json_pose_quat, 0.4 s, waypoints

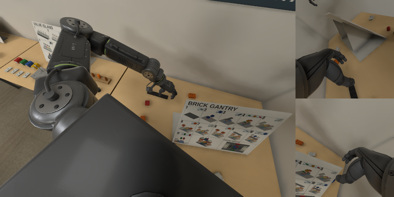R 512 -310 1126, 0 0 -100, 98 18 0, 44, tips 13 11 104, 20 67 105, 6 67 105, -8 34 55, -18 33 50. L 395 129 930, -1 0 -100, -44 90 1, 54, tips 12 -6 105, 20 -72 105, 5 -72 105, -8 -34 55, -18 -33 50. Base. Camera 105 39 1422, 38 29 -88, 61 -79 0
{"right": {"position": [0.512, -0.310, 1.126], "rotation": [0.000, 0.641, 0.767, -0.002], "gripper": 0.044, "thumb": [0.013, 0.011, 0.104], "index": [0.020, 0.067, 0.105], "middle": [0.006, 0.067, 0.105], "ring": [-0.008, 0.034, 0.055], "little": [-0.018, 0.033, 0.050]}, "left": {"position": [0.395, 0.129, 0.930], "rotation": [0.005, 0.226, -0.974, -0.001], "gripper": 0.054, "thumb": [0.012, -0.006, 0.105], "index": [0.020, -0.072, 0.105], "middle": [0.005, -0.072, 0.105], "ring": [-0.008, -0.034, 0.055], "little": [-0.018, -0.033, 0.050]}, "base": [0.000, 0.000, 0.000]}

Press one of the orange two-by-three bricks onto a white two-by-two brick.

{"right": {"position": [0.511, -0.310, 1.126], "index": [0.020, 0.068, 0.105], "little": [-0.018, 0.033, 0.049]}, "left": {"position": [0.480, 0.099, 0.918], "rotation": [0.001, 0.480, -0.877, 0.001], "little": [-0.018, -0.033, 0.049]}}
